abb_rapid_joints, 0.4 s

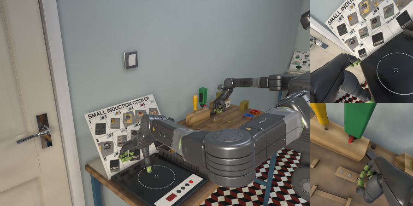R joints 78 39 -82 37 94 -62 5, 618 -391 47, -32 21 -92, 94 -7 -34, 0, tips 18 35 106, 19 54 108, 6 44 68, -10 41 61, -21 40 55. L joints 54 87 -60 104 72 -47 23, 454 470 134, 0 0 -100, -100 -1 0, 96, tips 15 12 123, 21 -106 124, 4 -106 125, -13 -107 122, -28 -104 102. Torso joints 285. Base. Camera -135 940 627, 69 -65 -32, -69 -72 -2
T_ROB_R: MoveAbsJ [77.7,38.6,-82.4,37.1,93.5,-62.0,4.5], vmax, fine, tool0;
T_ROB_R: g_MoveTo 0.0;
T_ROB_R: Set_thumb [17.6,35.3,106.4];
T_ROB_R: Set_index [18.8,54.2,107.5];
T_ROB_R: Set_middle [6.3,43.7,68.4];
T_ROB_R: Set_ring [-9.6,40.9,60.5];
T_ROB_R: Set_little [-21.3,40.1,54.8];
T_ROB_L: MoveAbsJ [53.7,87.5,-59.6,104.2,72.3,-46.9,23.3], vmax, fine, tool0;
T_ROB_L: g_MoveTo 96.0;
T_ROB_L: Set_thumb [15.1,12.0,123.1];
T_ROB_L: Set_index [21.1,-105.7,124.2];
T_ROB_L: Set_middle [4.0,-106.2,125.3];
T_ROB_L: Set_ring [-12.5,-106.9,121.5];
T_ROB_L: Set_little [-28.1,-104.4,102.2];
Set_torso [285.1];
Set_base [0.0,0.0,0.0];

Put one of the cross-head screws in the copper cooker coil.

T_ROB_R: MoveAbsJ [80.2,43.1,-82.8,52.2,90.1,-65.0,12.8], vmax, fine, tool0;
T_ROB_R: Set_thumb [18.2,37.5,104.7];
T_ROB_R: Set_index [19.1,52.3,106.5];
T_ROB_R: Set_middle [6.3,43.7,68.5];
T_ROB_R: Set_ring [-9.7,41.1,60.7];
T_ROB_R: Set_little [-21.0,40.1,54.8];
T_ROB_L: MoveAbsJ [53.7,87.5,-59.7,104.2,72.4,-46.8,23.3], vmax, fine, tool0;
